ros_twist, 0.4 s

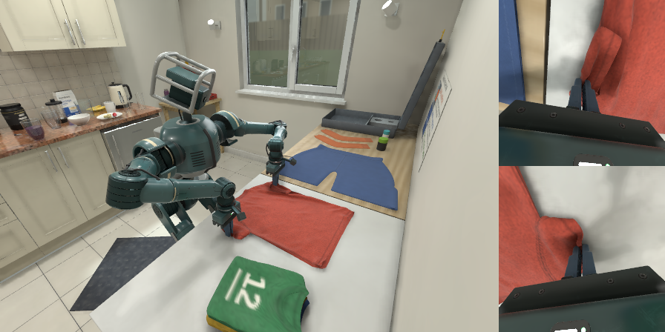R 356 -160 815, 0 0 -100, 2 -100 0, 5. L 350 220 829, 1 3 -100, 1 -100 -3, 4. Base. Camera 797 -615 1460, -51 70 -49, 82 57 -3

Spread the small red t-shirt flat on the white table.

right_twist: {linear: {x: 0.000, y: 0.000, z: 0.000}, angular: {x: 0.00, y: 0.00, z: 0.00}}
right_gripper: {position: 0.006}
left_twist: {linear: {x: 0.001, y: -0.048, z: 0.059}, angular: {x: 0.14, y: 0.01, z: 0.00}}
left_gripper: {position: 0.007}
cmd_vel: {linear: {x: 0.000, y: 0.000}, angular: {z: 0.000}}
